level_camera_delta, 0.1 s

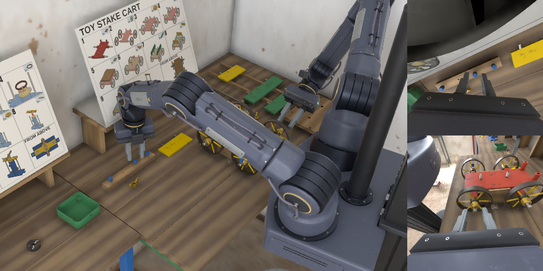R 333 1087 1401, -53 54 -65, -77 0 63, 33. L -144 1111 1236, 0 100 0, 94 0 35, 28. Base. Camera 1967, 4 64 77, 100 -6 0

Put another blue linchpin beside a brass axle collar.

R500500500500500500500 L500513499 B500500500
